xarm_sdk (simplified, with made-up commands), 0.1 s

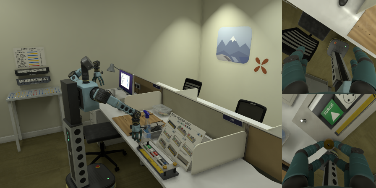R 229 -538 837, 4 -3 -100, -84 -54 -2, 18, tips 18 -17 131, 19 17 131, -19 6 127, -19 -6 127. L 310 322 1126, 0 1 -100, 34 -94 -1, 112, tips 19 66 131, 19 -66 131, -19 -66 131, -19 66 131. Base. Camera -634 -1800 1672, 56 78 -28, 81 -59 -2
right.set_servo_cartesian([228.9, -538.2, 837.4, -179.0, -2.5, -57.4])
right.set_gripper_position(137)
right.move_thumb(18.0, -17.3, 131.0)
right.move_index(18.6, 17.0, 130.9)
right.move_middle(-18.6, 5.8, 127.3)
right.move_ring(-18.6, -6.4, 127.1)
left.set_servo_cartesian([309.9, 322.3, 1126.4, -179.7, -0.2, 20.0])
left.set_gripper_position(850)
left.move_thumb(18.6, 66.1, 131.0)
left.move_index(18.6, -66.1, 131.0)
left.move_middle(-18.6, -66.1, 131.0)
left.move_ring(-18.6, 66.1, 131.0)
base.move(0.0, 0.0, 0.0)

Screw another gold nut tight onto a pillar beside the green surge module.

right.set_servo_cartesian([233.9, -536.0, 836.8, -179.0, -2.4, -74.4])
right.set_gripper_position(27)
right.move_thumb(18.2, -4.1, 126.8)
right.move_index(18.6, -1.1, 123.4)
right.move_middle(-18.6, -0.1, 124.7)
right.move_ring(-18.6, -0.4, 124.5)
left.set_servo_cartesian([309.7, 321.8, 1126.5, -179.7, -0.2, 20.0])
base.move(0.1, 0.0, 0.0)
